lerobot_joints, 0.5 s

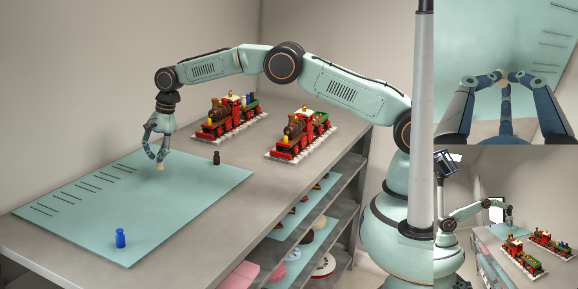R joints -13 56 46 5 62 32, 686 189 85, 14 14 -98, 93 -37 8, 14, tips 0 -17 147, 11 6 145, -13 9 147. Torso joints 286. Base. Camera -189 1202 683, 50 -78 -39, -84 -54 1
{"j1.pos": -13.1, "j2.pos": 56.2, "j3.pos": 45.8, "j4.pos": 4.9, "j5.pos": 61.5, "j6.pos": 32.2, "grip.pos": 10, "thumb_x.pos": 0.0, "thumb_y.pos": -16.6, "thumb_z.pos": 146.5, "index_x.pos": 10.9, "index_y.pos": 5.9, "index_z.pos": 144.9, "middle_x.pos": -13.3, "middle_y.pos": 8.8, "middle_z.pos": 146.6, "t1.pos": 286.3, "forward.pos": 0.0, "left.pos": 0.0, "turn_left.pos": 0.0}

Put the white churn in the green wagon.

{"j1.pos": -4.0, "j2.pos": 46.7, "j3.pos": 60.2, "j4.pos": 7.4, "j5.pos": 63.8, "j6.pos": 22.1, "grip.pos": 0, "thumb_x.pos": 0.0, "thumb_y.pos": -13.8, "thumb_z.pos": 145.5, "index_x.pos": 11.6, "index_y.pos": 6.4, "index_z.pos": 144.8, "middle_x.pos": -11.0, "middle_y.pos": 4.5, "middle_z.pos": 145.3, "t1.pos": 286.2, "forward.pos": 0.0, "left.pos": 0.3, "turn_left.pos": 0.0}
